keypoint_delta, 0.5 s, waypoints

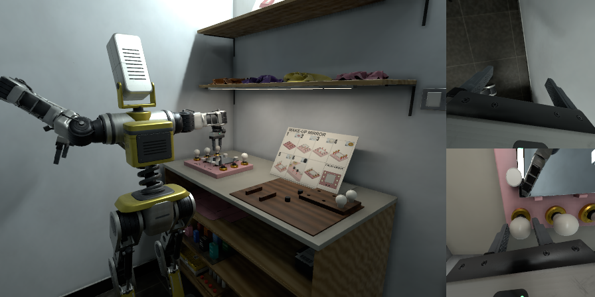R -46 409 1779, 0 100 -1, -67 0 -75, 48. L -798 325 1226, -33 94 -9, -27 0 96, 110. Base. Camera 493, 0 22 97, 100 1 0

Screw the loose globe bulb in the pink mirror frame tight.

R500499500425500511577500490 L499500501502500499502500499 B500500500
